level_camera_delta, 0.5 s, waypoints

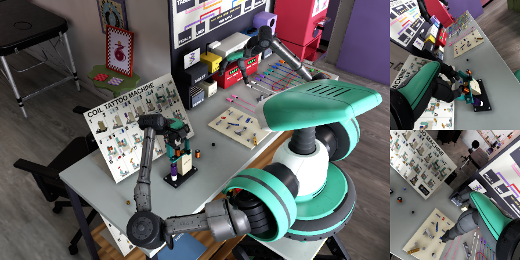R 153 752 1215, 0 100 -1, -84 0 54, 96, tips 15 -12 123, 21 106 124, 4 106 125, -13 107 122, -28 104 102. L -66 871 956, 5 99 10, -47 11 -88, 22, tips 15 -28 124, 24 -65 125, 6 -65 126, -10 -40 66, -21 -40 59. Base. Camera 1950, 0 65 76, 100 0 0

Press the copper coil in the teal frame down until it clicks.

R500500500500501501500 L499497504506479498501t500499500i500500500m500500500r500500500l500500500 B500500500
